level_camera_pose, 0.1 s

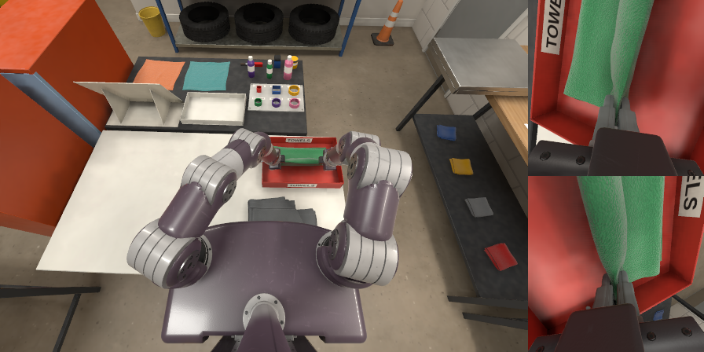R 306 911 539, 10 91 41, -1 -41 91, 9. L 69 908 541, 21 89 40, 3 40 -92, 8. Base. Head 0 63. Camera 967, 0 89 45, 100 0 0
R576728385510591541499459591009 L517727385521589540503540408008 B500500500 E500500

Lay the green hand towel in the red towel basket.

R576729384510591540499459591004 L517728384521590539503539408005
